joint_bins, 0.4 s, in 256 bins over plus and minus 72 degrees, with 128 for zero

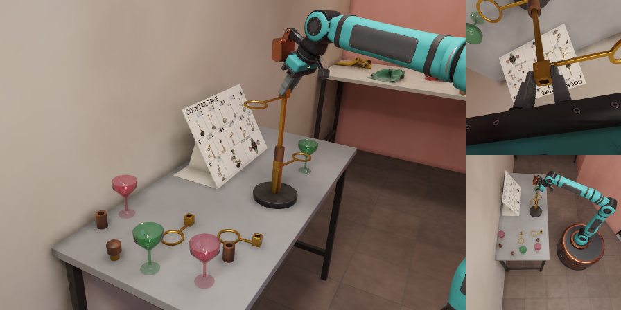R joints 1 -6 92 4 66 -8, 697 0 379, 47 6 -88, -11 99 0, 24. Camera -118 902 707, 69 -59 -42, -64 -77 4

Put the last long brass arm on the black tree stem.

128 128 130 128 126 128 43
